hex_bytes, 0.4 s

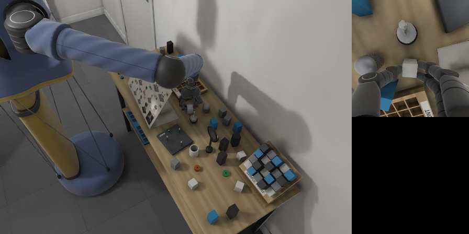R 86 1250 1037, 0 100 1, -99 0 -10, 31, tips 0 -29 176, 15 25 178, -15 25 178. Base. Camera 1296, 0 79 61, 100 0 0

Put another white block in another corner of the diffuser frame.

7E980274F7FB7FE7F8E678008547DB8007BA7E58007BA7E5800800800
